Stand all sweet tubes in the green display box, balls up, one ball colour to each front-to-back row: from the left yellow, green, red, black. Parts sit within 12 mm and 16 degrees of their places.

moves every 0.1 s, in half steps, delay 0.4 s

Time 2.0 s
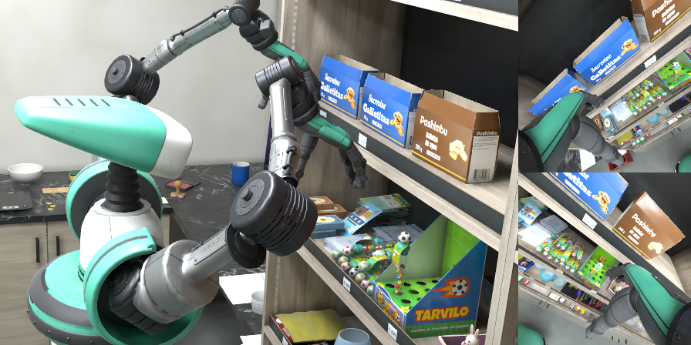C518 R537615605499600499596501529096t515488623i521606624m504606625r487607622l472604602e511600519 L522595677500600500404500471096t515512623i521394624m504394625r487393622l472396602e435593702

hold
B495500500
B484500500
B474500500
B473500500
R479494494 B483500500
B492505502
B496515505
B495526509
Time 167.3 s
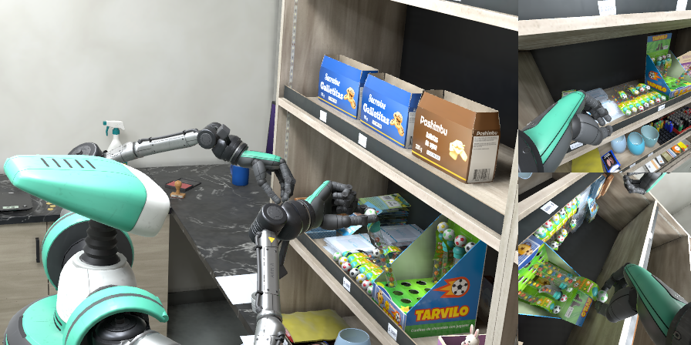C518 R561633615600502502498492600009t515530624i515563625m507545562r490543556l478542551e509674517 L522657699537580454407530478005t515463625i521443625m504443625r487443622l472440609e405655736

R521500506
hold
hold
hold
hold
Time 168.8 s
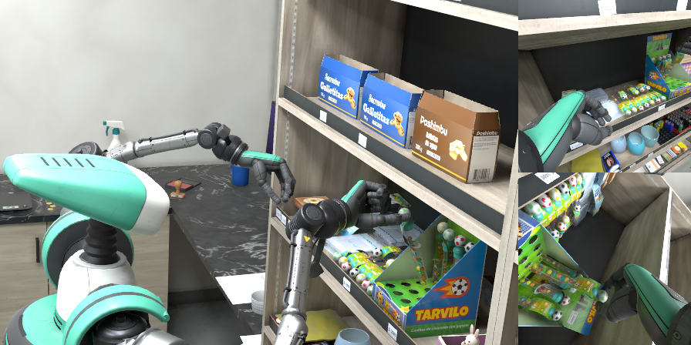C518 R577634619600502502498492600010t515530624i515564625m507545562r490543556l478542551e513674523 L522657699537580454407530478005t515463625i521443625m504443625r487443622l472440609e405655736

R499512498
R498512501
R498514501
R500514500
R500510500
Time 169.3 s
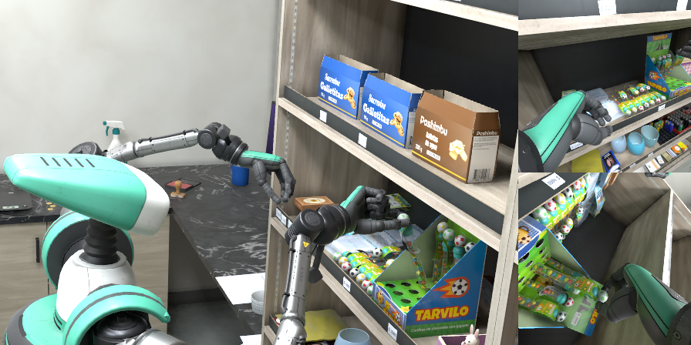C518 R576637619600501502498492600010t515530624i515564625m507545562r490543556l478542551e512676522 L522657699537580454407530478005t515463625i521443625m504443625r487443622l472440609e405655736

hold
hold
hold
hold
R499498498
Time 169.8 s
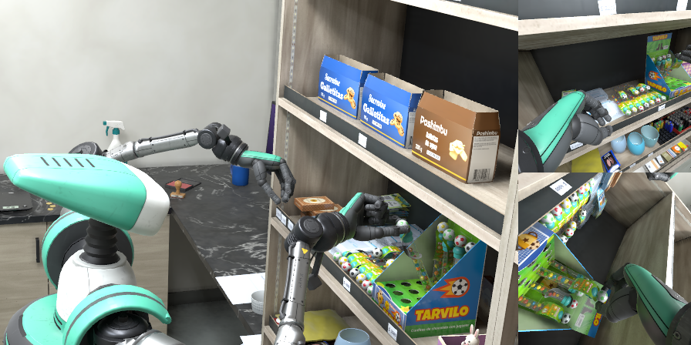C518 R576640619600501502498492600010t515530624i515564625m507545562r490543556l478542551e512677521 L522657699537580454407530478005t515463625i521443625m504443625r487443622l472440609e405655736

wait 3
R503498501
R512494503497498508500
R526490503495494518500
R540486505493492528500
R547486506491490531500
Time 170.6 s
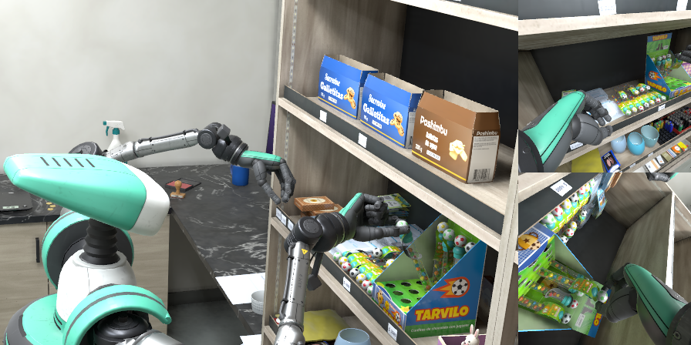C518 R576640619600501502498492600010t515530624i515564625m507545562r490543556l478542551e512677521 L522657699537580454407530478005t515463625i521443625m504443625r487443622l472440609e405655736

R547492510491490531500
R545504509490490529500
R537518509492492529500
R530526508493494528500
R521526506496498520500
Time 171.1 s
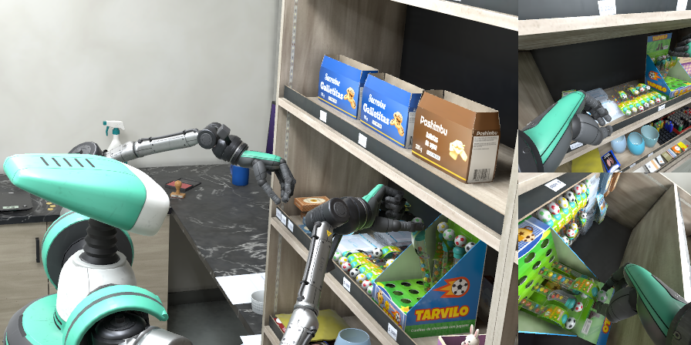C518 R585639621598521507493497600010t515530624i515564625m507545562r490543556l478542551e515673526 L522657699537580454407530478005t515463625i521443625m504443625r487443622l472440609e405655736

R512520503497500512500t500505499i501494498m500500501r500500501
Rt500502500i500498500r500500501
Rt500499500i500501500m500500499r500500499
Rt500499500i500501500m500500499r500500499
Rt500498500i500502500
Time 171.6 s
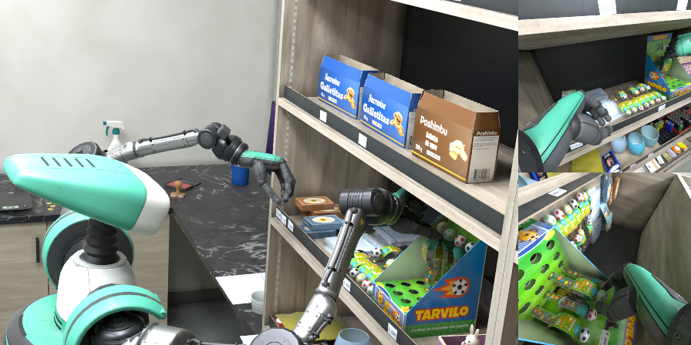C518 R593644623590542510488501599010t515530624i515564625m507545562r490543556l478542551e519669535 L523657699537580454407530478005t515463625i521443625m504443625r487443622l472440609e405655736

R500498500t500498500i500502500
Rt500498500i500502500
Ri500502500m500499504r500498502l500499502
Rm500499506r500498506l501498505
Rm499501507r500499505l500499504
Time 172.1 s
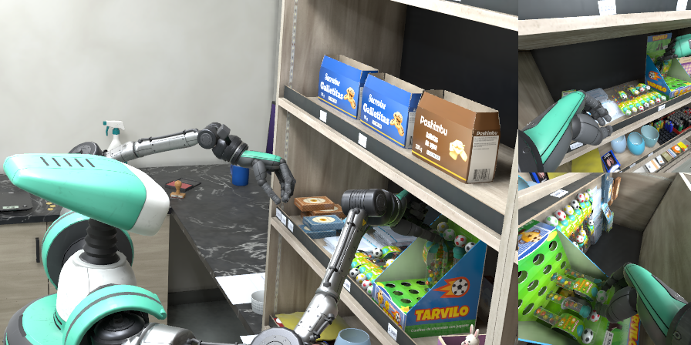C518 R593645623590543510488501599013t515528625i515566626m507545562r490543556l478542551e519669536 L522657699537580454407530478005t515463625i521443625m504443625r487443622l472440609e405655736

Rm500500505r500500503
R500496500m500500503r500500502l500500502
R500494500m500500502r500500502
Rm500500502
Rm500500502r500500502l501500502
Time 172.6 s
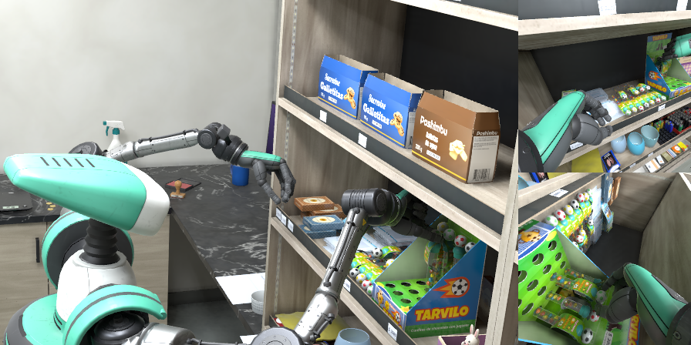C518 R593645623590543510488501599016t515526625i515569626m506545568r490541561l478540555e519669536 L522657699537580454407530478005t515463625i521443625m504443625r487443622l472440609e405655736

Rm500500502r500500502
Rm500500502r500500502
Rr500500502l500500501
Rm500500502
Rl500499501
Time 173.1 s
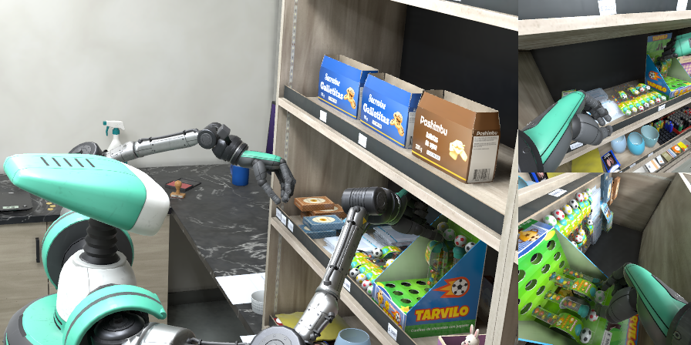C518 R593644623590543510488501599015t515526625i515569626m507544572r490541563l478540558e519669536 L522657699537580454407530478005t515463625i521443625m504443625r487443622l472440609e405655736

hold
hold
hold
hold
hold
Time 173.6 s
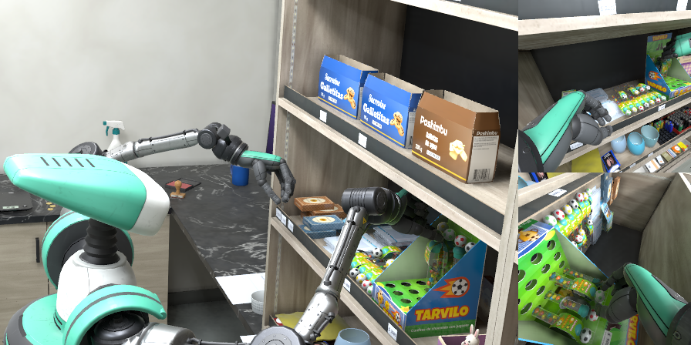C518 R593644623590543510488501599015t515526625i515569626m507544574r490541566l478539559e519669536 L522657699537580454407530478005t515463625i521443625m504443625r487443622l472440609e405655736

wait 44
R490494498501500497500
R481490498501500493500
R470484497501498488500e490498478
R460482499502496486500t501498500i500501500e487498473
R449478509504492480500
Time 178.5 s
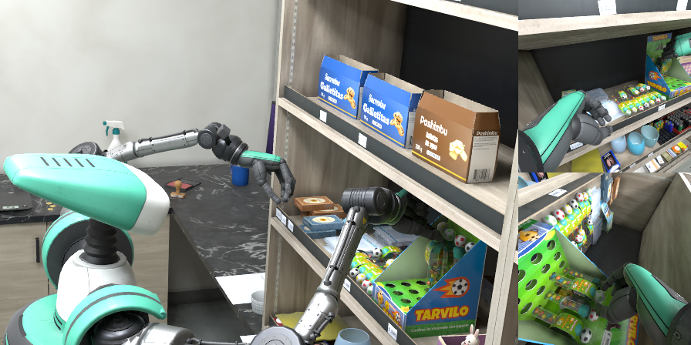C518 R593644623590543510488501599015t515526625i515569626m507544574r490541566l478539560e519669536 L522657699537580454407530478005t515463625i521443625m504443625r487443622l472440609e405655736

R443480525504486480500t500498500
R439488548503484492500
R437502566500486504500
R433510581498488514500
R438516588496488520500
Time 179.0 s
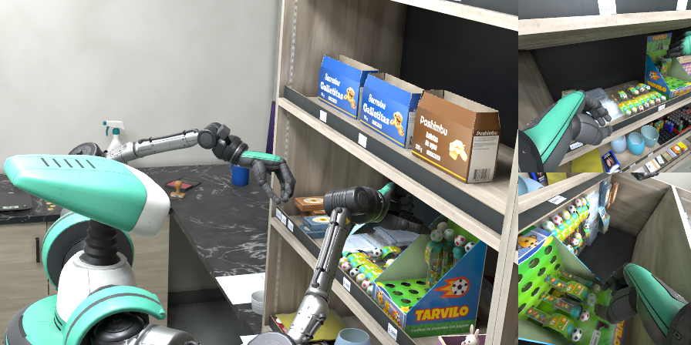C518 R585640623593533513486501599017t515525625i515569626m507544574r490541566l478539560e517669531 L522657699537580454407530478005t515463625i521443625m504443625r487443622l472440609e405656736

R456526592493492523500e519474566
R476538594493496523500
R495546596493498523500
R507554597494500525500
R514556598494502525500
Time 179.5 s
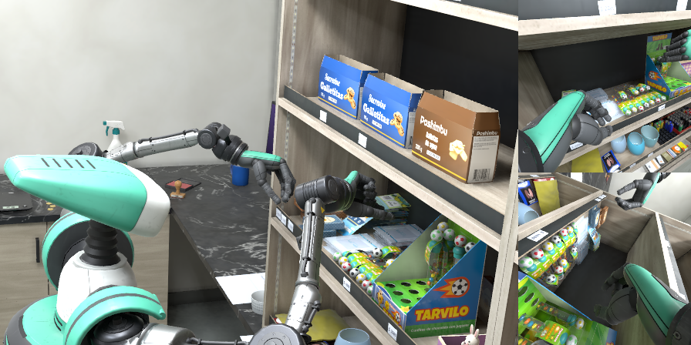C518 R569641640590537524474500597018t515524625i515570626m507544574r490541566l478539560e520668538 L522657699537580454407530478005t515463625i521443625m504443625r487443622l472440609e405655736

R514556593493502523500
R518558574495502518500
R522554549498500510500
R522544523500500504500
R517532507
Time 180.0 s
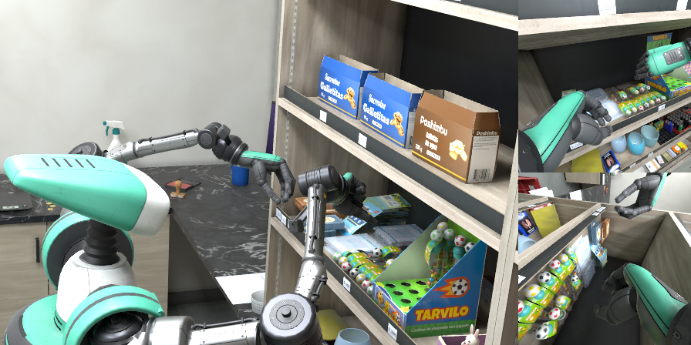C518 R566653664579557522473500596018t515524625i515570626m507544574r490541566l478539560e524664559 L522657699537580454407530478005t515463625i521443625m504443625r487443622l472440609e405655736

R510516502
hold
R500500500
hold
hold
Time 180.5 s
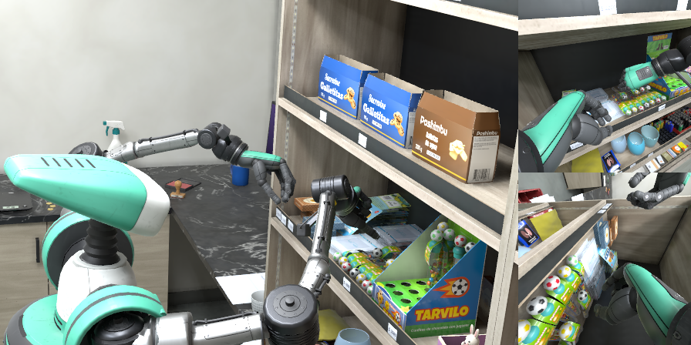C518 R571666676574565520474500596018t515524625i515570626m507544574r490541566l478539560e524668570 L522657699537580454407530478005t515463625i521443625m504443625r487443622l472440609e405655736

hold
hold
R501498497
hold
hold
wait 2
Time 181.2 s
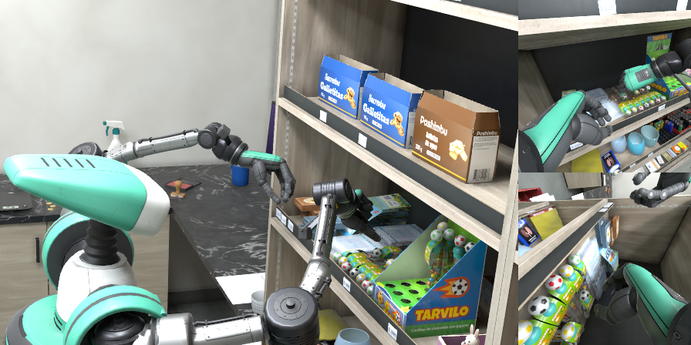C518 R571667676574564520474500596018t515524625i515570626m507544574r490541566l478539560e524668570 L522657699537580454407530478005t515463625i521443625m504443625r487443622l472440609e405655736

hold
hold
hold
hold
hold
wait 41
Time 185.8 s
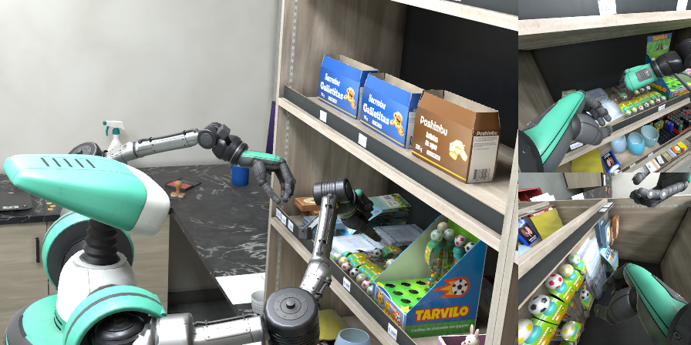C518 R571667676574564520474500596018t515524625i515570626m507544574r490541566l478539560e524668570 L522657699537580454407530478005t515463625i521443625m504443625r487443622l472440609e405655736

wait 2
R502510499
R504520500501498497500e502504490
R510536502500498496500
R512542501502498495500
R514542502
R514534502501500497500
R510522502
R505514502
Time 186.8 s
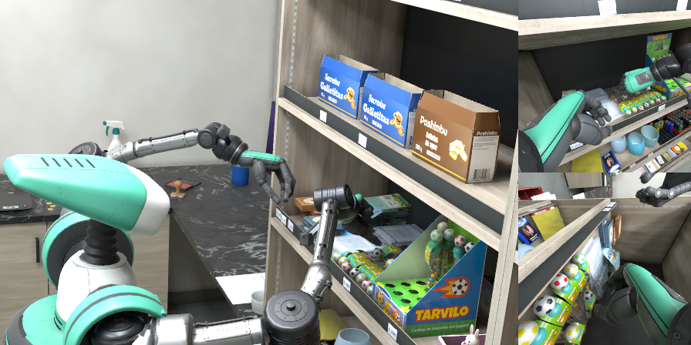C518 R572671676575563521473500596018t515524625i515570626m507544574r490541566l478539560e525669568 L522656699537580454407530478005t515463625i521443625m504443625r487443622l472440609e405655736

R503504501
hold
R500500500
Rt500506500i500494500
hold
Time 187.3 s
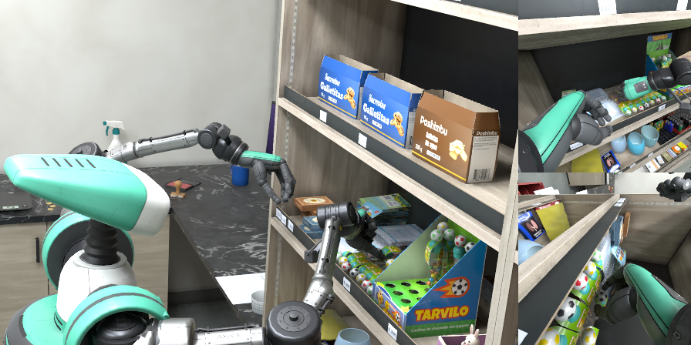C518 R575678677576562521473500596018t515524625i515570626m507544574r490541566l478539560e525674567 L522657699537580454407530478005t515463625i521443625m504443625r487443622l472440609e405655736

Rt500506500i500493500
Rt500505500i500493500
Rt500502499i500497499m500500499
Rr500500499l501500499
hold
Rm500499499
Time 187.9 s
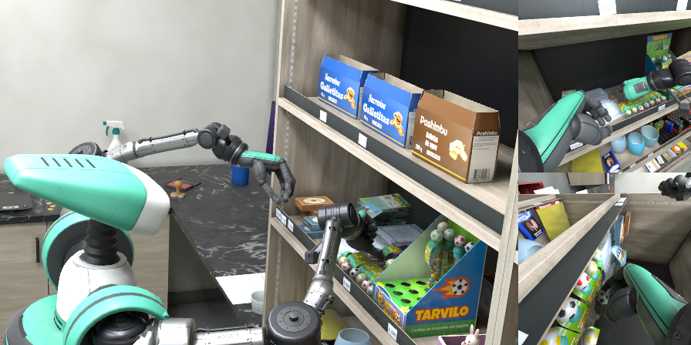C518 R575679677576562521473500596011t515528625i515565626m507544574r490541566l478539560e525674568 L522657699537580454407530478005t515463625i521443625m504443625r487443622l472440609e405655736

hold
hold
hold
R497490499500500496500
R495480498502500490500
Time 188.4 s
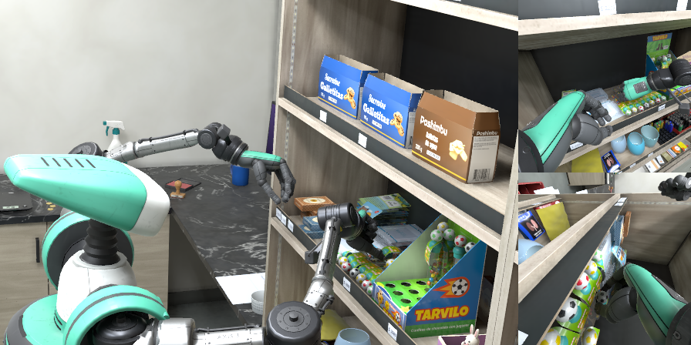C518 R575679677576562521473500596011t515528624i515564626m507544573r490541565l479539559e525674568 L522657699537580454407530478005t515463625i521443625m504443625r487443622l472440609e405655736

R492462497506500484500
R492450497507500477500
R494438496508500471500
R497436499510500466500
R503436501509500464500
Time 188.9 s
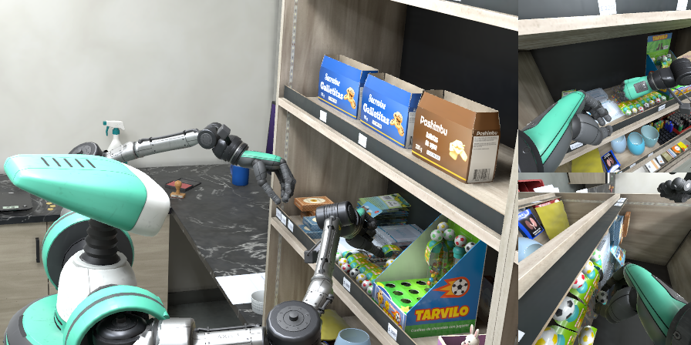C518 R575677677578559522473501596011t515528624i515564626m507543573r490541565l479539559e525674567 L522657699537580454407530478005t515463625i521443625m504443625r487443622l472440609e405655736

R511440504509500464500
R516446506510500466500r500500499
R522454505508500467500
R525462506508500467500
R525470506508500470500
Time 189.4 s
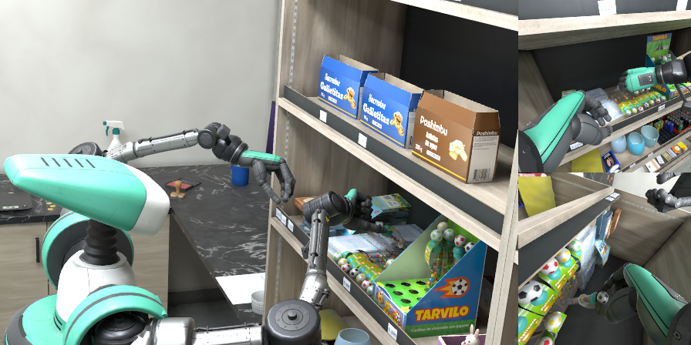C518 R575662677590536525473500596010t515528624i515564625m507543573r490541565l479539559e525671564 L522657699537580454407530478005t515463625i521443625m504443625r487443622l472440609e405655736

R521478506507498477500
R515484504506498484500
R508492503503500492500
Rt500501500
R498498501499500498500
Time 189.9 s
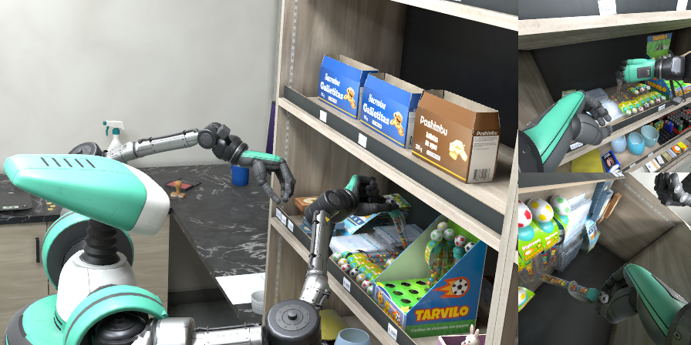C518 R580649678596508527473500596009t515529624i515563625m507543573r490540564l479539559e525672565 L522657699537580454407530478005t515463625i521443625m504443625r487443622l472440609e405655736

hold
hold
hold
hold
hold
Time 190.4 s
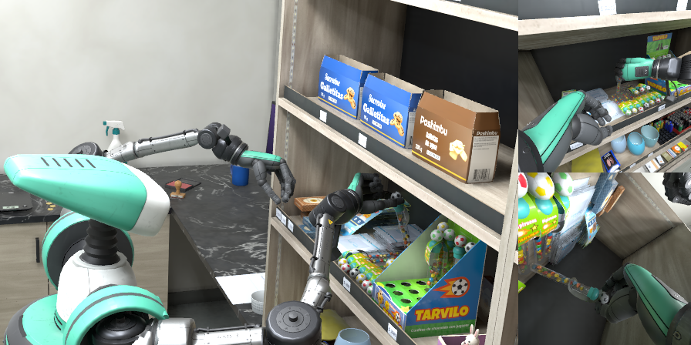C518 R583647679596500527473500596011t515528624i515564625m507543573r490540564l479539559e525673565 L522657699537580454407530478005t515463625i521443625m504443625r487443622l472440609e405655736

hold
hold
hold
R500498500t501506499i501495499m500500499r500500499l500501499
R500496500t501507499m500500497r500500497l500500498
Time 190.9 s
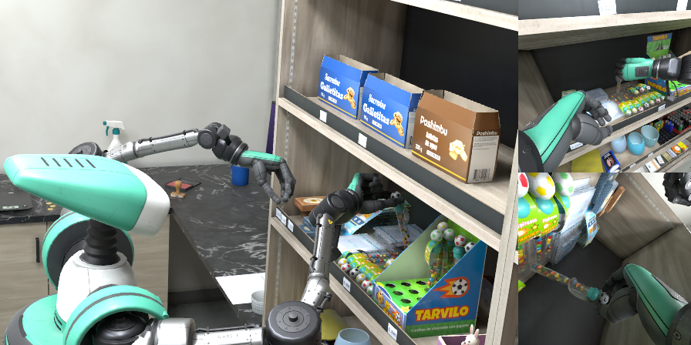C518 R583647679596500528472500596011t515528624i515564625m507543573r490540564l479539559e525673565 L522657699537580454407530478005t515463625i521443625m504443625r487443622l472440609e405655736

R499492498i501494499l500500497
R495482498m500500497r500500497l500500498e498484501
R487472495m500500497r500501498l500501498e497476499
R467458492501502502500t500506498r500501498
R446452484500504504500
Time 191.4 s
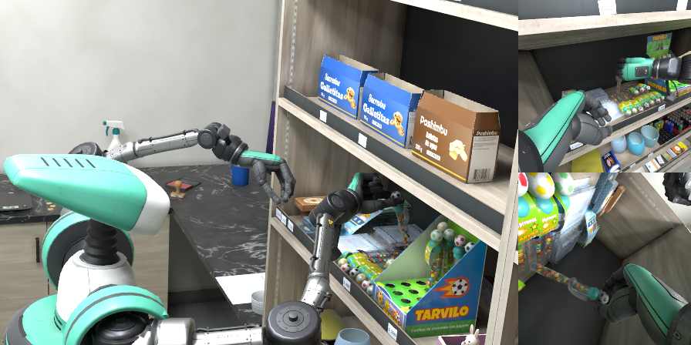C518 R583647679596500528472500596010t515529624i515563626m507543572r490540563l479539558e525673565 L522657699537580454407530478005t515463625i521443625m504443625r487443622l472440609e405655736

R423448479500508504500t500507498i501493498m500501498r500501498l500501498
R408458476500510504500
R397470472504514503500t500508498i501492497m500501498
R392484470506516504500t501509498i501491497m500500498r500501498l500501499e495480494
R395492466506516504500t501511497i501490497m500500498l500501498e494478496
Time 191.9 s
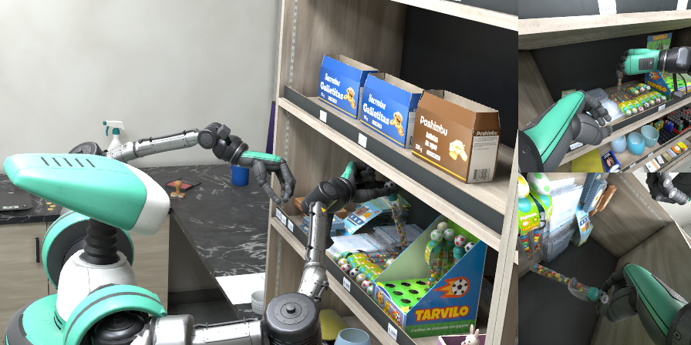C518 R577639677596501526474500596009t515529624i515563626m507543568r490541560l478540555e524668564 L523657699537580454407530478005t515463625i521443625m504443625r487443622l472440609e405655736

R407496459505516502500t501512497i501489497m500500498e494480496
R442494439504514500500t501513496i502487496r499501499e496490473
R480498418503510501500e495500440
R512500401501508502500m500500499
R525500395501506502500t501512497r500500499
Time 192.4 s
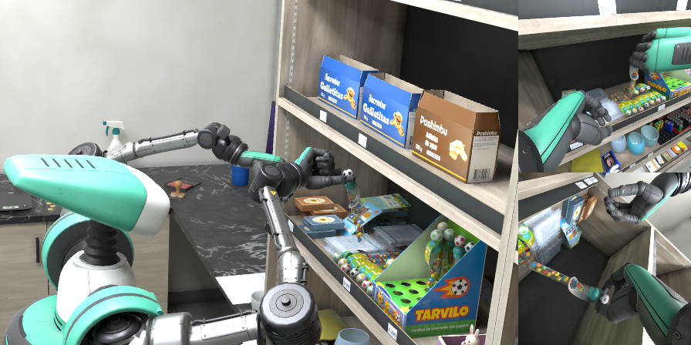C518 R552633670599503516484497599009t515529624i515563625m507544565r490543557l478542552e523662562 L522657699537580454407530478005t515463625i521443625m504443625r487443622l472440609e405656736

R528502393501506502500
R526502394
R525500395500504500500
R525500397500504500500
R527498396503506501500e447518408
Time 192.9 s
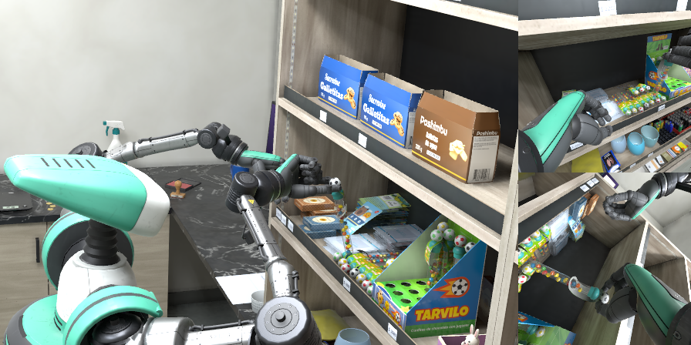C518 R546632649600503508492494600009t515530624i515563625m507545563r489543556l478542551e521663547 L522657699537580454407530478005t515463625i521443625m504443625r487443622l472440609e405655736

R527500396
R524500404500504500500t500509498i501491498
R523500414t501505499i501494499
R519498424500502500500m499500502r500499501l501499501
R519500433r500499502l501499502
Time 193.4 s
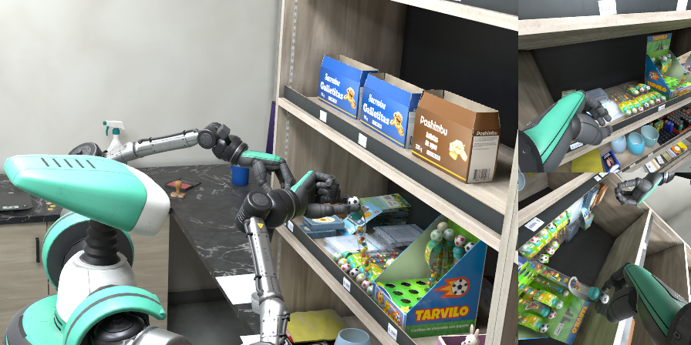C518 R553632622600503505496493600009t515530624i515563625m507545563r490543556l478542551e512670523 L522657699537580454407530478005t515463625i521443625m504443625r487443622l472440609e405656736

R515500448m500500502
R512500461
R506498479
R503498492
hold
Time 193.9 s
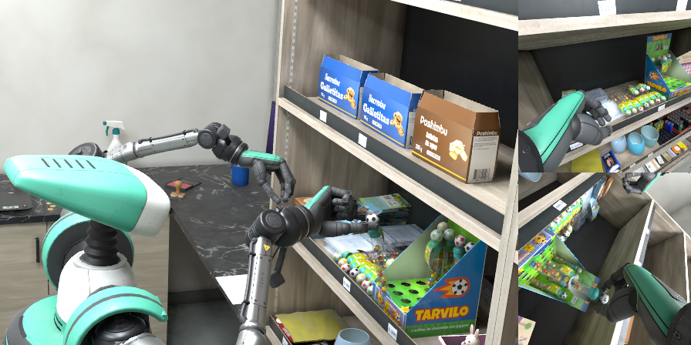C518 R559632601600503503497493600010t515529624i515563626m506544564r490542557l478541552e497675506 L522656699537580454407530478005t515463625i521443625m504443625r487443622l472440609e405656736

hold
hold
hold
hold
hold
